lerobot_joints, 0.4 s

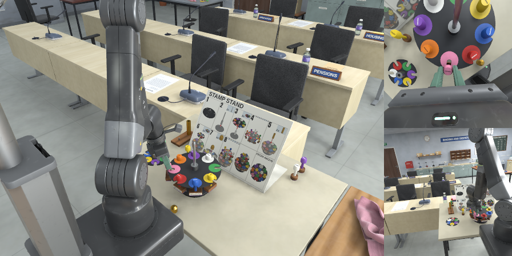R joints -37 32 140 -80 13 148, 310 114 122, 21 -13 -97, -52 -85 0, 24. Torso joints 524. Base. Camera -223 -562 850, 59 59 -55, 70 -71 -2
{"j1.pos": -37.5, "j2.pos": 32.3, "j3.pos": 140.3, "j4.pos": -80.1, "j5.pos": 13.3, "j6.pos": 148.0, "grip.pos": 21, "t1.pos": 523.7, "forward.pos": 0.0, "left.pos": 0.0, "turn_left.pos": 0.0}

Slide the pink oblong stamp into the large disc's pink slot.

{"j1.pos": -29.3, "j2.pos": 34.8, "j3.pos": 139.7, "j4.pos": -95.8, "j5.pos": 12.3, "j6.pos": 156.3, "grip.pos": 34, "t1.pos": 523.7, "forward.pos": 0.0, "left.pos": -0.1, "turn_left.pos": 0.0}
